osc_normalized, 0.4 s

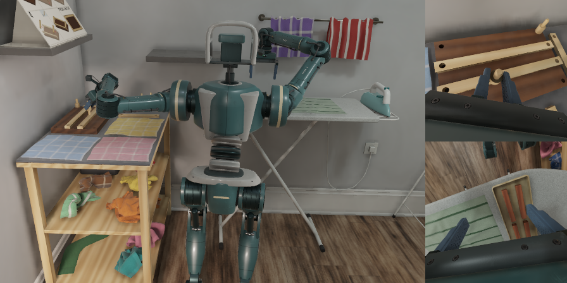R 389 -150 251, 0 0 -100, 0 100 0, 110. L 187 701 101, 24 66 -71, 94 -35 -1, 22. Base. Camera -1487 -74 660, 92 8 -39, 10 -99 3

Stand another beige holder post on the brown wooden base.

[0.000, 0.000, 0.000, 0.000, 0.000, 0.000, -1.00, -0.351, 0.242, -0.031, -0.005, 0.003, 0.213, 0.79, 0.000, 0.000, 0.000]
